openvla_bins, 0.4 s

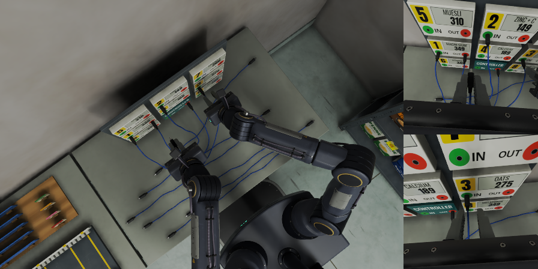R 29 -129 1086, -40 -48 78, 80 -59 5, 22. L -84 32 974, -41 -48 78, 80 -59 6, 11. Base. Camera 1260, -2 -12 -99

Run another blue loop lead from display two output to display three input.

195 135 117 128 128 128 50 166 96 118 128 128 128 1 128 128 128
